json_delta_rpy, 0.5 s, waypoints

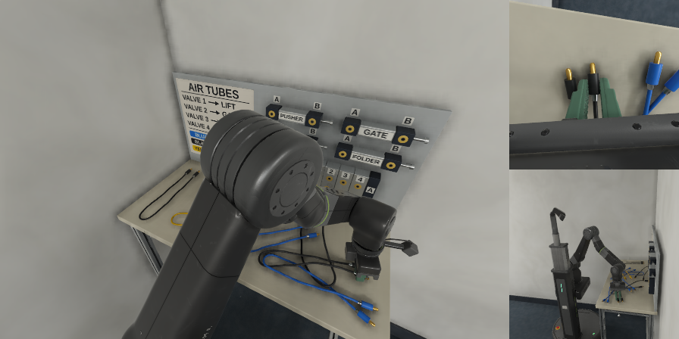R -252 -486 821, -13 -3 -99, -24 97 0, 14. Base. Head -63 37. Camera -133 -80 1416, 36 -71 -60, -89 -45 0

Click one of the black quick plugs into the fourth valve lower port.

{"arm": {"position": {"x": 4.3, "y": -10.4, "z": 38.1}, "rotation": {"roll": -0.5, "pitch": 1.2, "yaw": 4.5}, "grip": 0.00}, "head": {"pan": 0.1, "tilt": 0.0}}
